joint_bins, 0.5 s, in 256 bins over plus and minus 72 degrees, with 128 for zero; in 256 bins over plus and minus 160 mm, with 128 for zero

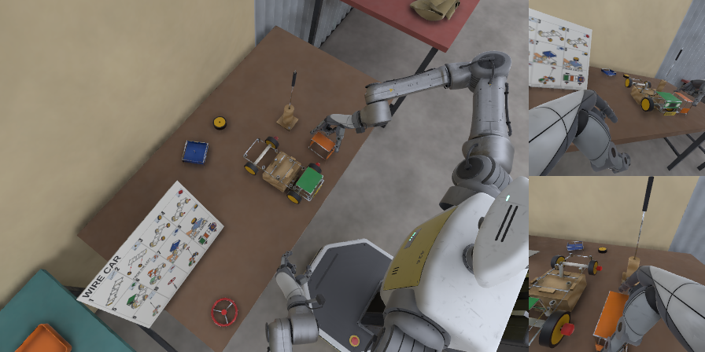R joints 32 85 -55 115 -127 26 -104, 516 -299 94, 5 49 -87, 99 -15 -2, 71, tips 9 -9 133, 16 109 135, 7 47 80, -11 44 71. L joints -10 65 -26 136 -139 26 -110, 344 141 93, 0 -77 -64, -100 0 0, 39, tips 12 -13 134, 16 -89 135, 7 -47 80, -11 -43 72. Torso joints 695. Base. Camera 367 336 1204, 21 -31 -93, -81 -58 1

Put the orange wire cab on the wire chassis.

128 128 128 128 128 128 128 144 129 135 128 128 125 129 128 128 128 128 128 128 128 128 128 128 128 128 128 98 128 128 128 128 128 128 128 128 128 128 128 128 128 128 128 128
